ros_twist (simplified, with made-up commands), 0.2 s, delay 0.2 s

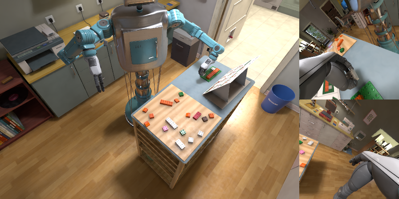R 476 -318 442, 0 0 -100, 100 0 0, 96, tips 15 -12 123, 21 106 124, 4 106 125. L 237 464 75, 0 0 -100, -42 91 0, 28, tips 15 -23 124, 24 -66 125, 6 -66 125. Base. Camera 1140 -232 1099, -59 15 -80, 26 96 -1

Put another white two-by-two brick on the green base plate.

right_twist: {linear: {x: 0.000, y: 0.000, z: 0.000}, angular: {x: 0.00, y: 0.00, z: 0.00}}
right_gripper: {position: 0.096}
right_thumb: {thumb_x: 0.000, thumb_y: 0.000, thumb_z: 0.000}
right_index: {index_x: 0.000, index_y: 0.000, index_z: 0.000}
right_middle: {middle_x: 0.000, middle_y: 0.000, middle_z: 0.000}
left_twist: {linear: {x: -0.083, y: 0.150, z: -0.059}, angular: {x: 0.02, y: 0.00, z: 0.09}}
left_gripper: {position: 0.013}
left_thumb: {thumb_x: 0.000, thumb_y: 0.000, thumb_z: 0.000}
left_index: {index_x: 0.000, index_y: 0.000, index_z: 0.000}
left_middle: {middle_x: 0.000, middle_y: 0.000, middle_z: 0.000}
cmd_vel: {linear: {x: 0.000, y: 0.000}, angular: {z: 0.00}}
